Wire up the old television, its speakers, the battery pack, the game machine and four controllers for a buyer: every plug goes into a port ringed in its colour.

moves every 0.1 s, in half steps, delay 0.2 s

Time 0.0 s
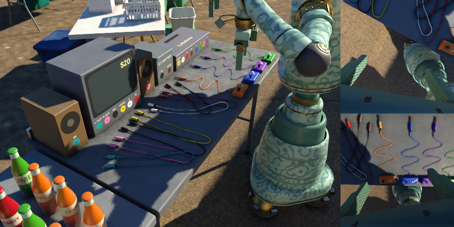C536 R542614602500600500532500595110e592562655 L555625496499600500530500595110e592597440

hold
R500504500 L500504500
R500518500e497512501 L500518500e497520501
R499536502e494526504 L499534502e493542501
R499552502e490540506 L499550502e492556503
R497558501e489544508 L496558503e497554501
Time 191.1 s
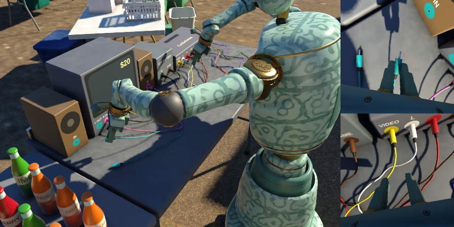C536 R522683614468593520554500584032e603606628 L432684467462593496490500600012e492613411

L498498530500538500500
L498498530500538500500
L498498530502538501500
L498500528502538501500
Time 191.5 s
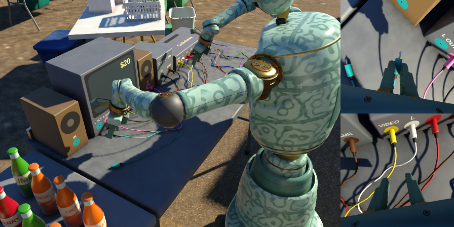C536 R522683614468593520554500584032e603606628 L431684473463593505514500599012e492614412

L498498528502538501500
L496500527499538502500e492498512
L496504527499538502500e491500513
L491506527500532500500e489504519
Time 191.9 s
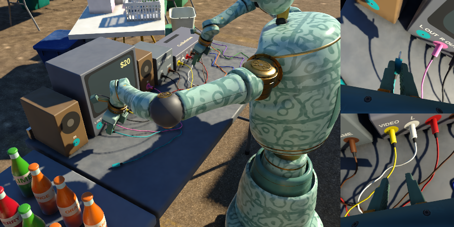C536 R522683614468593520554500584032e603607628 L431684479466593515541500591012e491615413

L487510527502524501500e489502522
L478520527e483506534
L472526526
L480520517500500500500
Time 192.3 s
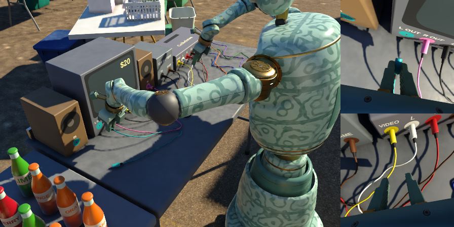C536 R522683613468593520554500584032e603606628 L428687486469593522559500581012e488615418

L492506507
hold
hold
L494500504
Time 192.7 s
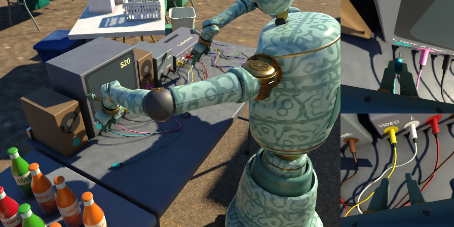C536 R522683614468593520554500584032e603607628 L425690488470593522559500581012e486617422

L488500507
L485498513
L485498513
L482500514
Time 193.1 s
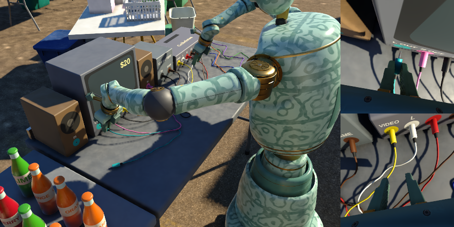C536 R522683614468593520554500584032e603607628 L424690489470593522559500581012e485617424

L480500513
L480498514
L477498515
hold
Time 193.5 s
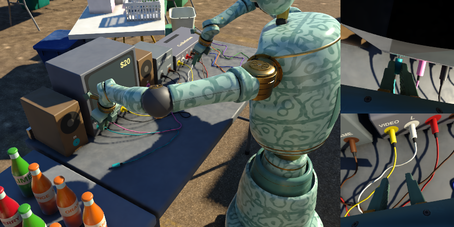C536 R522683613468593520554500584032e602607628 L421690491471593522559500581012e484618428

hold
hold
L495498502
L504498497
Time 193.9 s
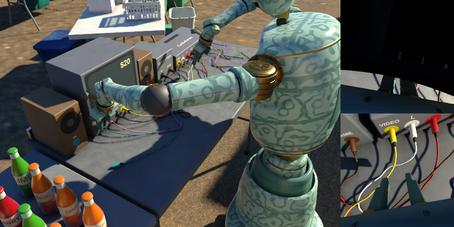C536 R523683613468593520554500584032e602607628 L420690492471593521559500580012e484618430

L504498495
L505498498
hold
hold
